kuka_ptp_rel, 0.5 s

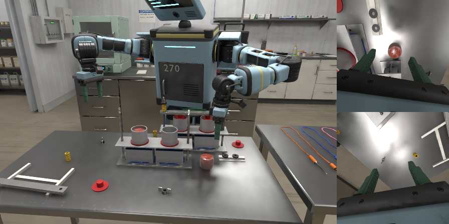R joints 113 49 -105 95 99 -85 -36, 485 -292 296, 0 0 -100, 99 -17 0, 71. L joints 87 57 -92 114 79 -82 -33, 397 275 172, -1 0 -100, 100 0 -1, 79. Torso joints 511. Base. Camera 1275 376 587, -88 -33 -35, -35 94 0

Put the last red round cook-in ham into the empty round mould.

R: PTP_REL {A1 0.69, A2 5.18, A3 0.42, A4 -0.12, A5 -0.37, A6 -1.84, A7 -4.66}
L: PTP_REL {A1 -7.30, A2 -9.26, A3 -2.80, A4 -9.34, A5 -6.79, A6 6.47, A7 1.92}
